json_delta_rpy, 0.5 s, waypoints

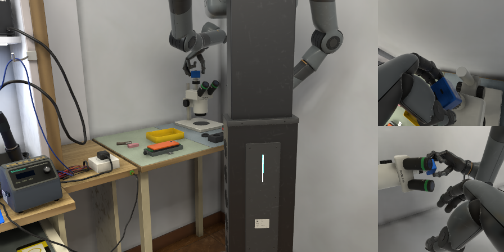R 429 -5 961, 90 -21 -38, 43 60 68, 60, tips 16 8 124, 27 85 125, 6 85 125, -13 40 66. L 610 181 1045, 0 -14 -99, -15 -98 13, 53, tips 17 -10 124, 27 -80 125, 6 -80 125, -13 -40 66. Base. Camera -1078 252 1178, 97 -2 -24, -2 -100 -2

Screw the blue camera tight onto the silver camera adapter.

{"right": {"position": {"x": -0.1, "y": -0.1, "z": 0.0}, "thumb": {"thumb_x": 0.1, "thumb_y": -0.4, "thumb_z": 0.0}, "index": {"index_x": -0.2, "index_y": 0.0, "index_z": 0.0}, "middle": {"middle_x": 0.0, "middle_y": -0.1, "middle_z": 0.0}, "ring": {"ring_x": -0.1, "ring_y": -0.1, "ring_z": -0.5}}, "left": {"position": {"x": -0.5, "y": -0.4, "z": -0.2}, "rotation": {"roll": 0.4, "pitch": 0.2, "yaw": -9.3}, "grip": 0.48, "thumb": {"thumb_x": 0.1, "thumb_y": -7.6, "thumb_z": 0.0}, "index": {"index_x": 0.0, "index_y": -1.0, "index_z": 0.0}, "middle": {"middle_x": 0.0, "middle_y": 1.6, "middle_z": 0.1}, "ring": {"ring_x": -0.1, "ring_y": 0.0, "ring_z": 0.1}}}
